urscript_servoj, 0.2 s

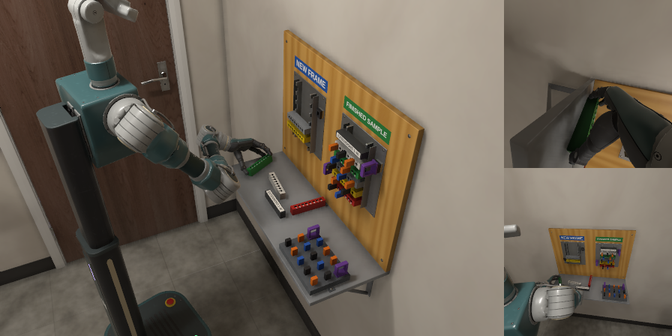R joints 36 9 -74 83 -25 -98 31, 538 -31 918, 20 -79 -57, 97 24 0, 96, tips 15 -17 120, 21 108 122, 3 116 122, -13 106 121, -27 100 105. Torso joints 845. Base. Camera -281 -1131 1974, 46 64 -62, 80 -60 -3
servoj([0.6273, 0.1561, -1.2852, 1.4515, -0.4446, -1.7137, 0.5326])
rq_move(0)
set_thumb([0.015, -0.017, 0.120])
set_index([0.021, 0.108, 0.122])
set_middle([0.003, 0.116, 0.122])
set_ring([-0.013, 0.106, 0.121])
set_little([-0.027, 0.100, 0.105])
set_torso([0.845])
set_base([0.000, 0.000, 0.0000])

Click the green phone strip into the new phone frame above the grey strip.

servoj([0.6273, 0.1563, -1.2856, 1.4515, -0.4441, -1.7117, 0.5326])
set_thumb([0.012, -0.011, 0.121])
set_index([0.020, 0.106, 0.123])
set_middle([0.005, 0.101, 0.125])
set_ring([-0.012, 0.100, 0.123])
set_little([-0.028, 0.103, 0.103])
